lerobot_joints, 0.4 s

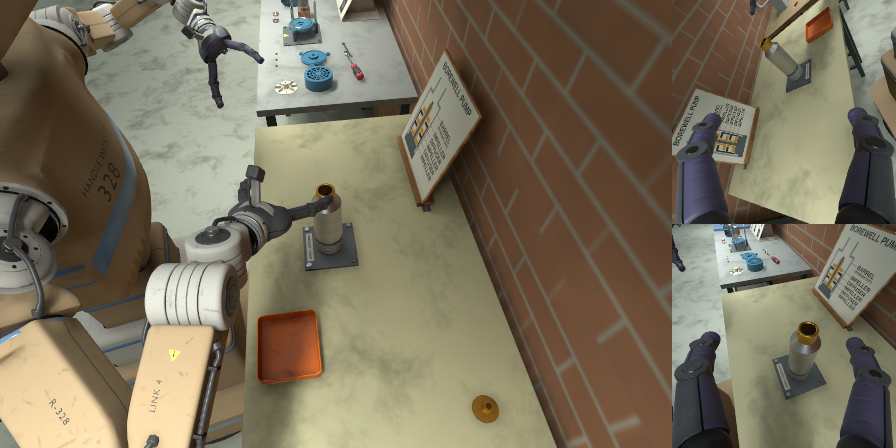R joints 45 62 -29 144 -53 -12 -172, 377 -136 950, 49 75 -44, 83 -56 -2, 126, tips 0 -74 146, 0 74 147. L joints 9 66 15 119 -67 32 104, 356 265 935, 27 -87 -40, -78 5 -63, 126, tips 0 75 146, 0 -74 147. Torso joints 380. Base. Camera 330 -599 1443, 17 59 -79, 95 -31 -3
{"right_j1.pos": 45.5, "right_j2.pos": 62.0, "right_j3.pos": -28.6, "right_j4.pos": 143.8, "right_j5.pos": -52.9, "right_j6.pos": -11.6, "right_j7.pos": -172.1, "right_grip.pos": 100, "right_thumb_x.pos": 0.0, "right_thumb_y.pos": -74.4, "right_thumb_z.pos": 146.1, "right_index_x.pos": 0.0, "right_index_y.pos": 73.6, "right_index_z.pos": 146.7, "left_j1.pos": 9.4, "left_j2.pos": 66.0, "left_j3.pos": 14.6, "left_j4.pos": 118.5, "left_j5.pos": -67.1, "left_j6.pos": 32.0, "left_j7.pos": 104.2, "left_grip.pos": 100, "left_thumb_x.pos": 0.0, "left_thumb_y.pos": 74.6, "left_thumb_z.pos": 146.0, "left_index_x.pos": 0.0, "left_index_y.pos": -74.1, "left_index_z.pos": 146.5, "t1.pos": 380.0, "forward.pos": 0.0, "left.pos": 0.0, "turn_left.pos": 0.0}

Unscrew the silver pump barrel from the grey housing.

{"right_j1.pos": 45.5, "right_j2.pos": 62.1, "right_j3.pos": -28.6, "right_j4.pos": 143.8, "right_j5.pos": -52.8, "right_j6.pos": -11.5, "right_j7.pos": -172.0, "right_grip.pos": 100, "right_thumb_x.pos": 0.0, "right_thumb_y.pos": -74.4, "right_thumb_z.pos": 146.1, "right_index_x.pos": 0.0, "right_index_y.pos": 73.6, "right_index_z.pos": 146.8, "left_j1.pos": 24.2, "left_j2.pos": 59.8, "left_j3.pos": -2.9, "left_j4.pos": 120.7, "left_j5.pos": -65.1, "left_j6.pos": 23.1, "left_j7.pos": 71.3, "left_grip.pos": 100, "left_thumb_x.pos": 0.0, "left_thumb_y.pos": 74.6, "left_thumb_z.pos": 146.0, "left_index_x.pos": 0.0, "left_index_y.pos": -74.1, "left_index_z.pos": 146.5, "t1.pos": 379.5, "forward.pos": -0.1, "left.pos": 0.0, "turn_left.pos": 0.0}
